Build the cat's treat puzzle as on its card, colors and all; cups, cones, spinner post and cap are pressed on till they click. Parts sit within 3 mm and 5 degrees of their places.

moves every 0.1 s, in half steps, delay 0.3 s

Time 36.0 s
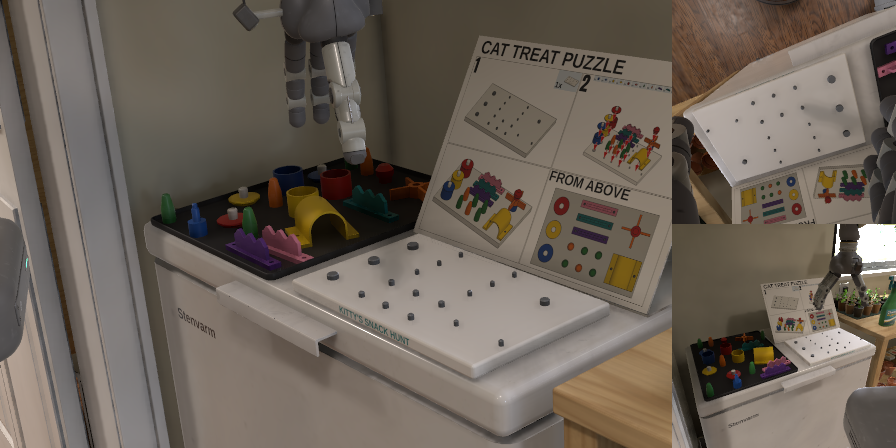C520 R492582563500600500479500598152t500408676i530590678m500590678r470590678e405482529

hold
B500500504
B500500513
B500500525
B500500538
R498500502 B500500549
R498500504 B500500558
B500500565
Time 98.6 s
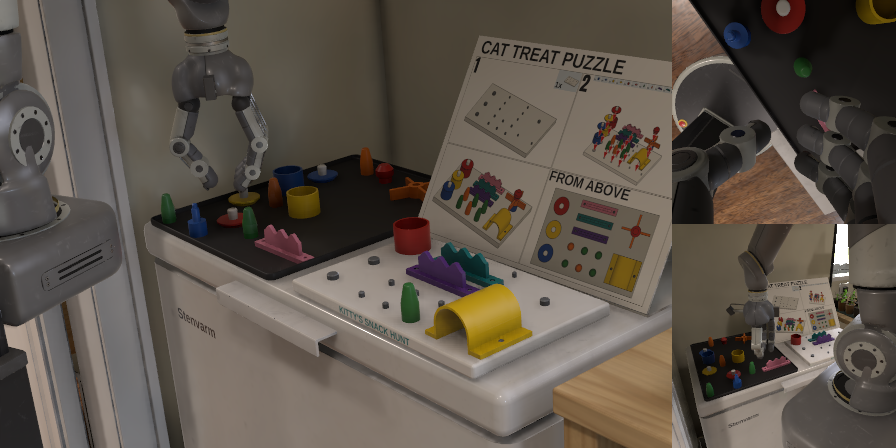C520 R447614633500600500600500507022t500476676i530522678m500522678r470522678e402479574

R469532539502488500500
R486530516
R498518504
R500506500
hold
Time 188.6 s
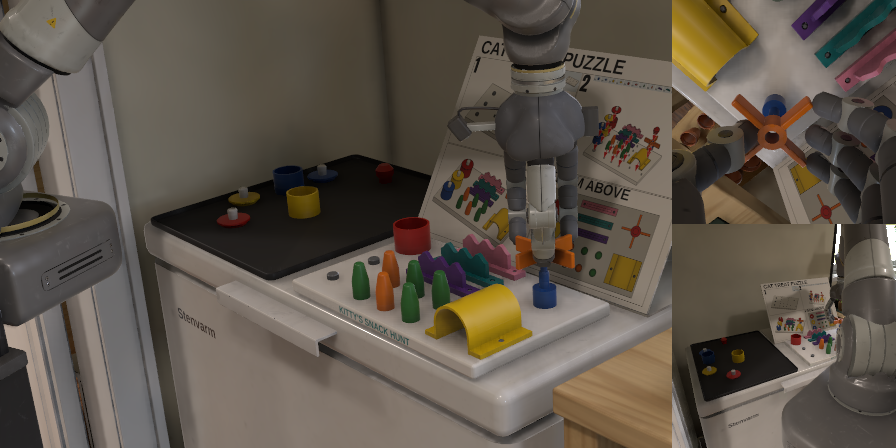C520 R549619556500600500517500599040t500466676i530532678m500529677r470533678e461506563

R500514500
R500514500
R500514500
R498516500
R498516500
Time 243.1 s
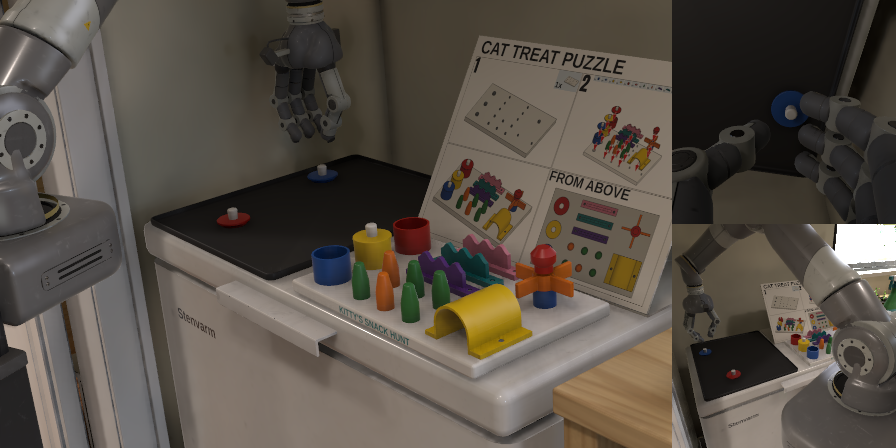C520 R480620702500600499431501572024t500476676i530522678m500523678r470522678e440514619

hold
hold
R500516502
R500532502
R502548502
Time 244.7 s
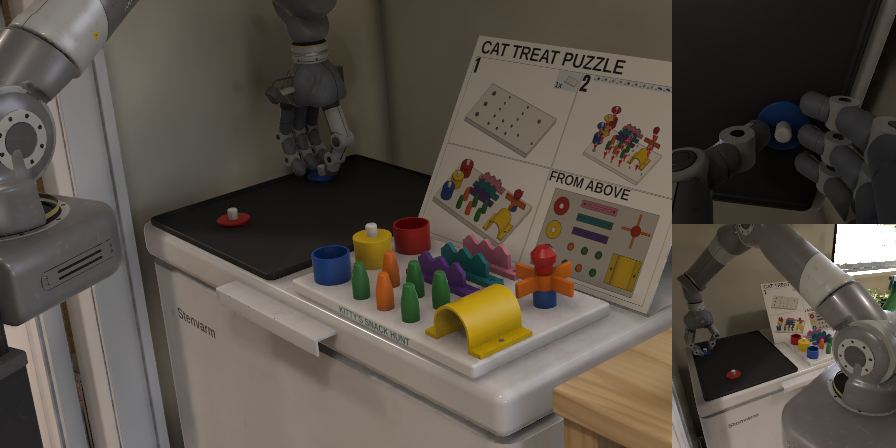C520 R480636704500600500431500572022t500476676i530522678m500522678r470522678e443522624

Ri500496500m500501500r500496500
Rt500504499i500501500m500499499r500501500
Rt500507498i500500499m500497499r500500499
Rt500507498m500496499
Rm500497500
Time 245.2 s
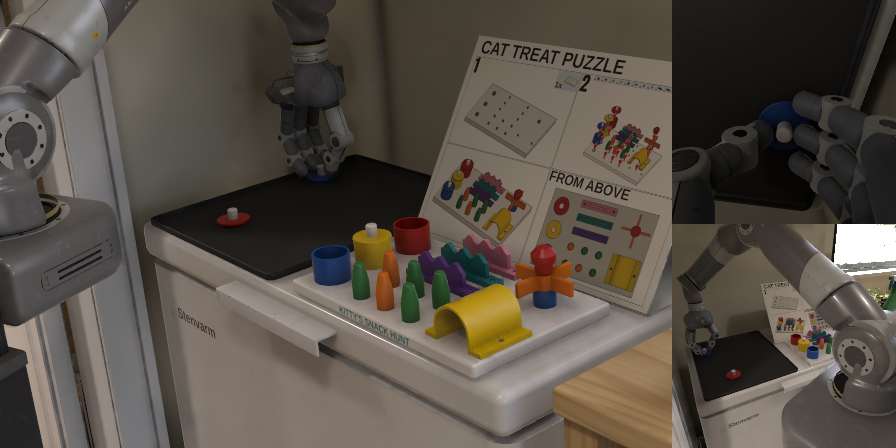C520 R480636704500600500431500572018t500478676i530515678m500519678r470516678e443522624

Rm500497499
Rt500504499i500499500m500496499
Rt500505499r500499500
hold
Ri500499500m500495499
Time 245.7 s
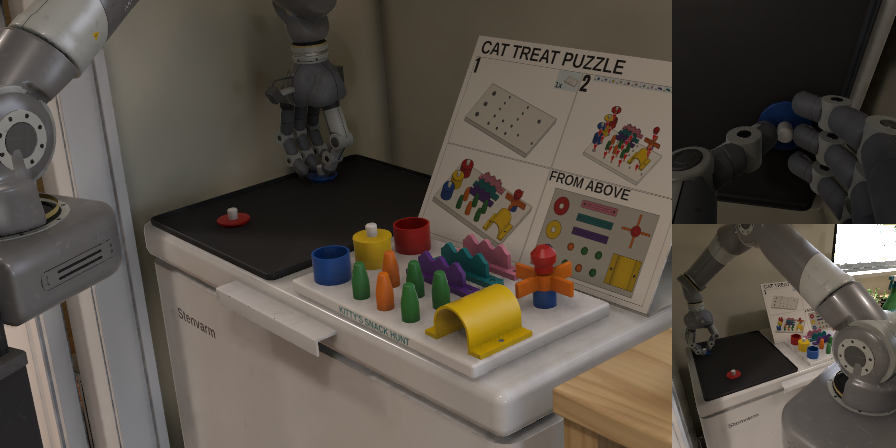C520 R480636704500600500431500572012t500482675i530515677m500518678r470516677e443522624

R500496500t500505498i500499500r500499500
R500482498m500494498r500499500
R500464496i500499500
R500442484m500493498r500499500
R501428470
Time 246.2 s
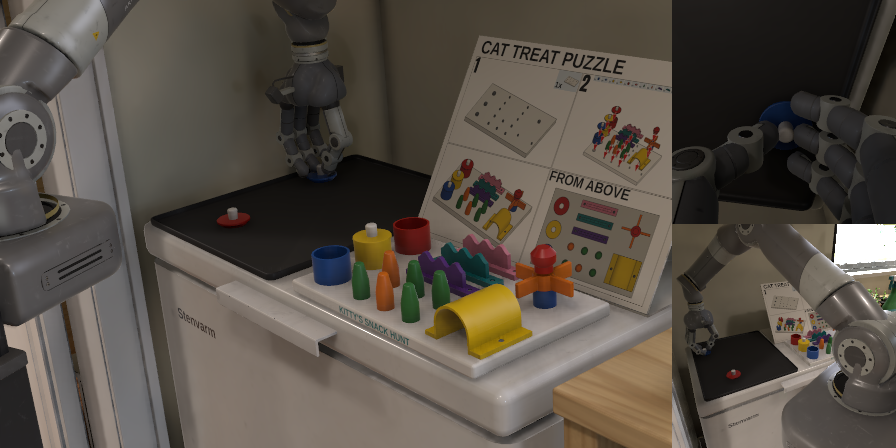C520 R480636704500600500431500572011t500483675i530514677m500518678r470515677e443522624

R503434442
R506454416
R505476402
R504490398
R504498396
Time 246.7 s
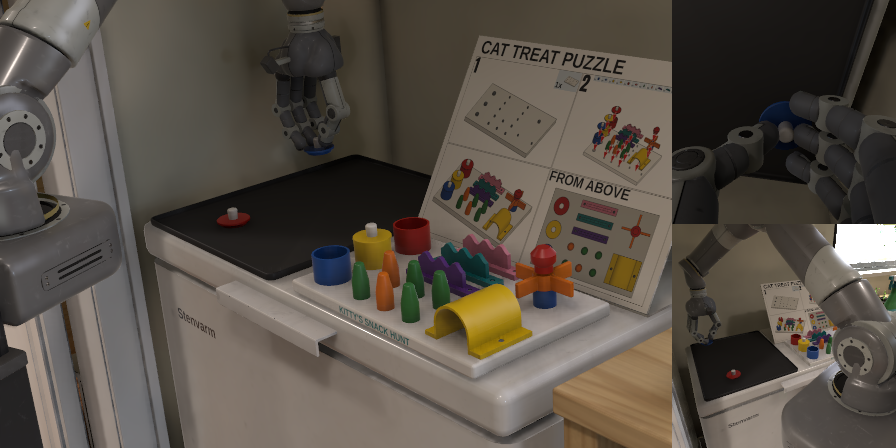C520 R481621697500600500430500572011t500484675i530513677m500518678r470514677e440511616

R506500396
R506500396
R506500396
R504500396
R506500396
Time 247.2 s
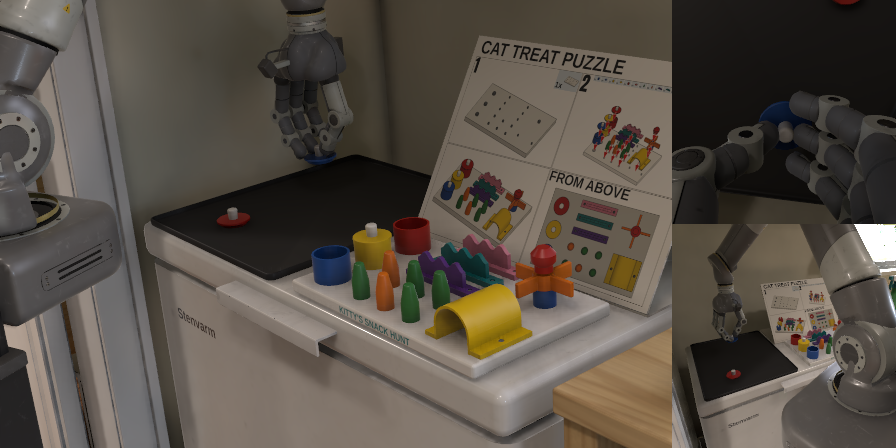C520 R482618669500600501430500572011t500484675i530513677m500518678r470514677e436497598

R506500396
R506498396
R504498398
R504500396
R506500396
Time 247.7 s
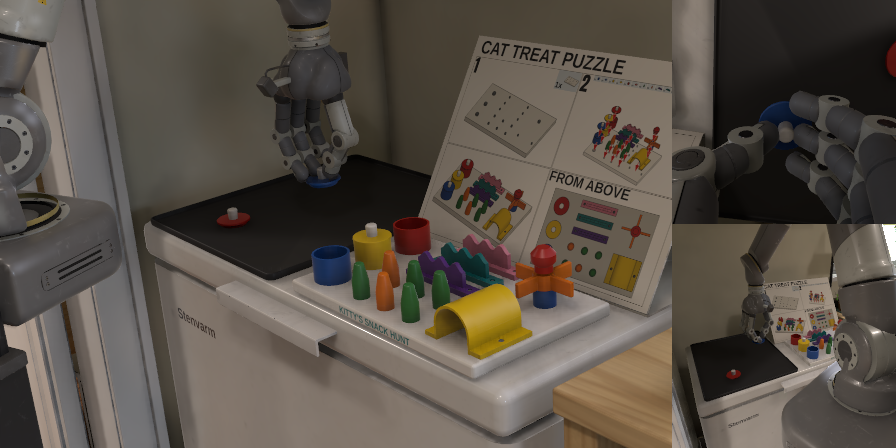C520 R484618640500600501430500572011t500484675i530513677m500518678r470514677e430488583

R506500396
R504500396
R506500398
R507504406
R505508420
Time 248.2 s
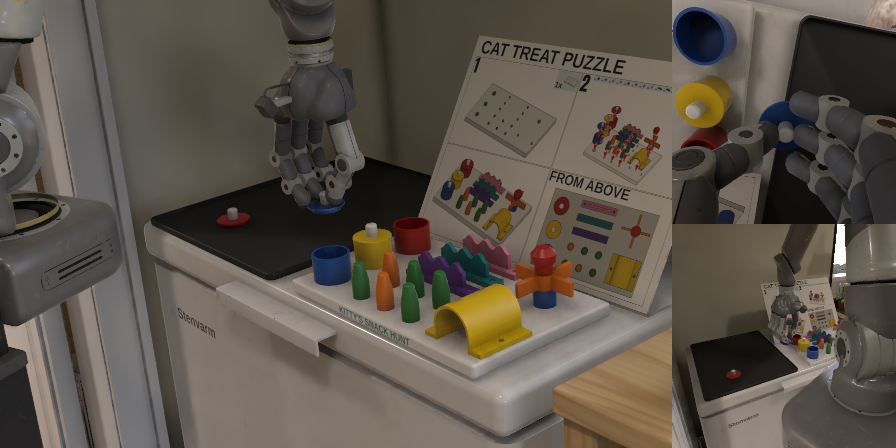C520 R485618611500600501430500572011t500484675i530513677m500518678r470514677e422483571

R502512444
R502514468
R500510486
hold
hold
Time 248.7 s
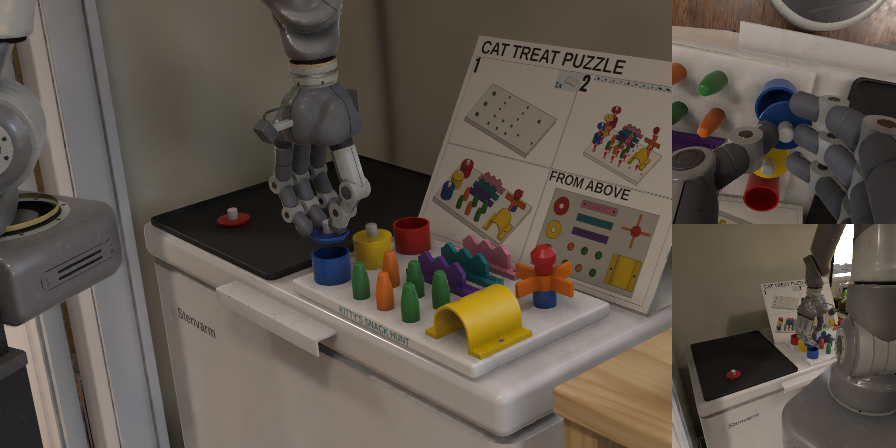C520 R486619588500600501430499572011t500484675i530513677m500518678r470513677e418481565

R500500502
hold
R500506502
R500510502
R500510500t500504499m500492497
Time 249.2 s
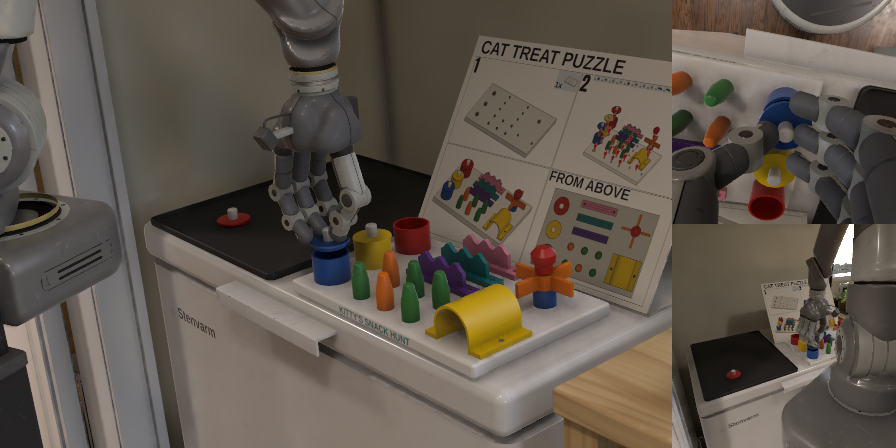C520 R486621586500600500430500572011t500484675i530513677m500518678r470513677e419482565

R500508500
R500508500
R500508500
R500506500
R502506500
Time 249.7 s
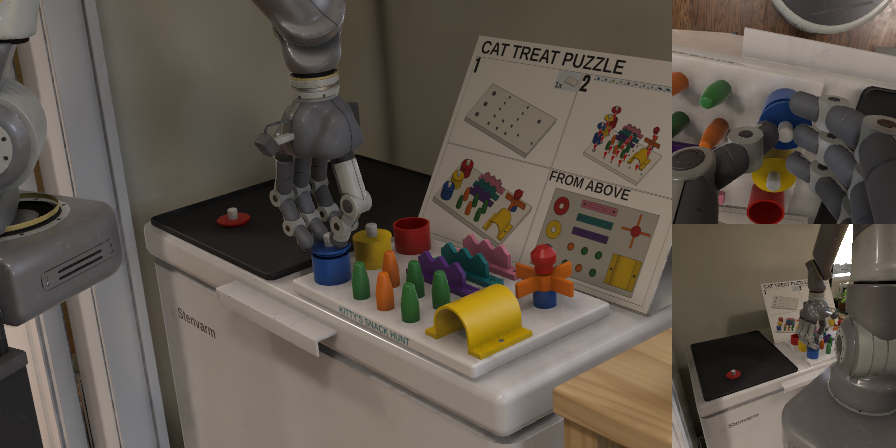C520 R486623586500600500431500572011t500483675i530513677m500518678r470513677e421482566

R502506500
hold
hold
R500504500t500502499m500496499
Rt500500501m500499500
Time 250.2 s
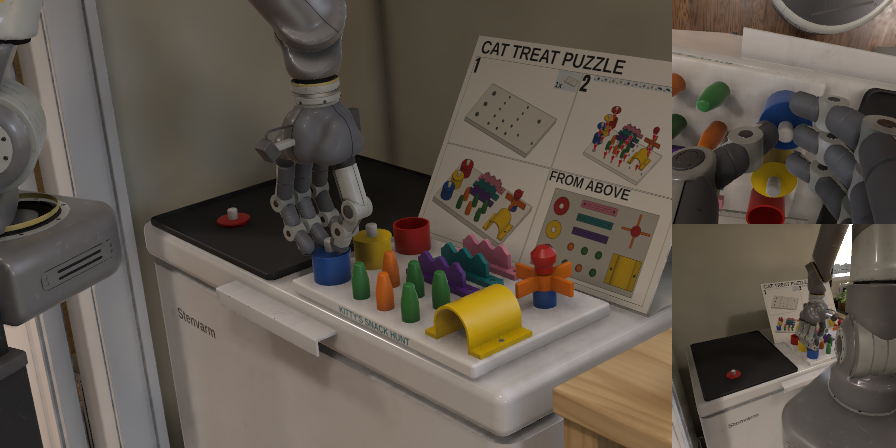C520 R486624586500600500431500572011t500483675i530513677m500518678r470513677e422483566

Rt500498500i500502500m500502500r500502500
Rt500497500i500503500m500503500r500503500
Rt500495500i500505500m500504500r500505500
hold
Rt500495501m500504501
Rm500504501
Rt500496501m500504501
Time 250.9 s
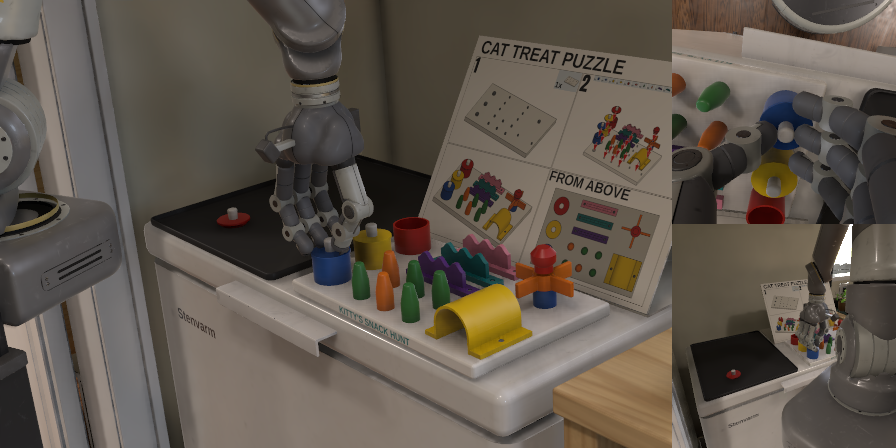C520 R486624586500600500431500572015t500481675i530517677m500520677r470517677e422483566

Rt500496501m500504501
Rt500496501m500504501
Rt500496501m500504501
Rt500499500
R498494504t500501500
R495478509t500502500
R485468528t500500499i500502500m500501500r500502500
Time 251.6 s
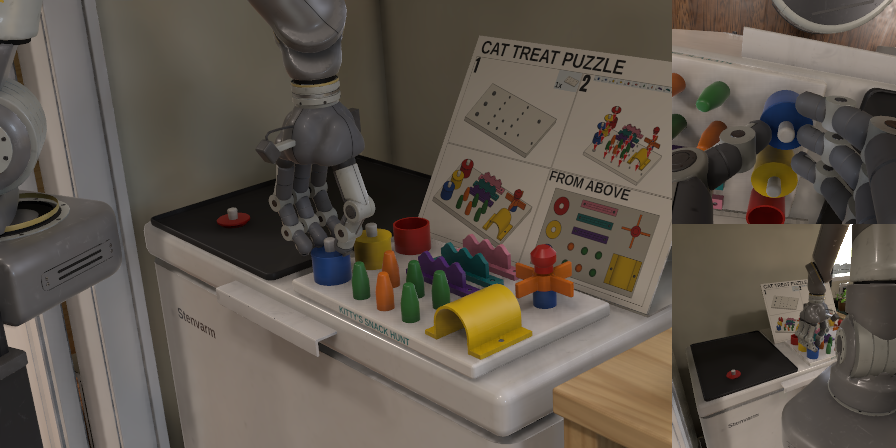C520 R486625586500600500431500572022t500476675i530518677m500522677r470519677e422483566

R469470555t500499500i500503501m500498500r500503501
R457480576i500503501
R452490587t500498501i500503501r500502501
R449496591
R447500593
